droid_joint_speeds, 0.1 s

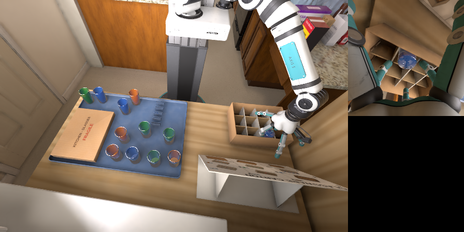R joints -42 70 57 0 53 155, 573 468 895, 0 0 -100, -38 -92 0, 158, tips 0 -118 127, 111 -36 129, 26 36 148, -69 95 129, -43 -14 150. Torso joints 806. Base. Camera 986 47 1552, -56 -6 -83, -14 99 2

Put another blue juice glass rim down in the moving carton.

[0.12, -0.40, 0.57, 0.00, -0.16, -0.07, 0.00, 0.000, 0.000, 0.000, 0.000, 0.000, 0.000, 0.000, 0.000, 0.000, 0.000, 0.000, 0.000, 0.015, 0.010, -0.007, -0.001, 0.000, 0.000, 0.00]
